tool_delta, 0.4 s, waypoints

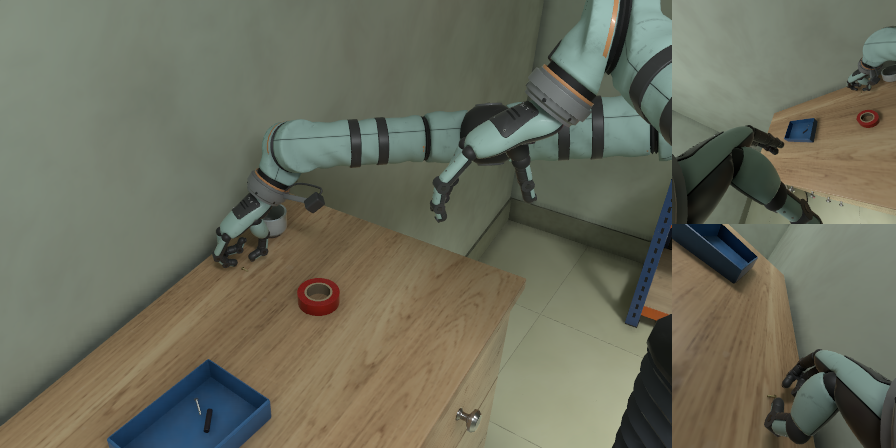R -145 707 859, 0 100 0, -90 0 -43, 8, tips 15 25 90, 15 55 92, 6 36 62. L 152 418 610, 0 100 0, 98 0 22, 81, tips 13 10 103, 18 -89 104, 3 -90 105. Camera 719, 0 59 81, 100 0 0

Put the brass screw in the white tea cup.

R501501516500500493501t500501500m500500500 L500500500500500500500
